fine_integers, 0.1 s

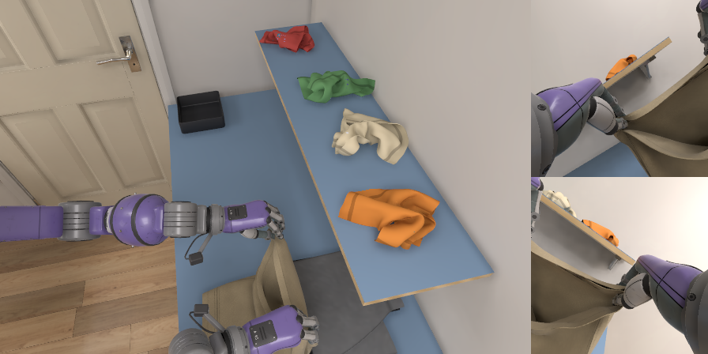R 734 -68 1017, 62 5 -79, 78 6 62, 0, tips 15 37 125, 22 50 126, 5 52 127, -12 47 122. L 734 140 1017, 62 -4 -79, -79 5 -62, 0, tips 16 -36 124, 21 -48 125, 5 -48 126, -13 -47 121. Base. Camera 634 -258 1700, 12 64 -76, 97 -22 -3
73443,-6837,101745,17721,19161,6641,0,1465,3723,12529,2186,4994,12558,504,5233,12691,-1226,4718,12205,73370,13992,101696,-17872,19048,-6615,0,1585,-3581,12419,2095,-4786,12476,482,-4808,12566,-1256,-4662,12116,0,0,0

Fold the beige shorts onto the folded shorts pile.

72744,-6807,101744,17720,19165,6636,0,2091,8014,10125,1831,2459,11251,476,3632,11791,-1221,4701,12197,72769,14020,101695,-17882,19052,-6600,0,2028,-7472,10221,1796,-2541,11193,502,-3472,11774,-1259,-4666,12119,591,17,-1
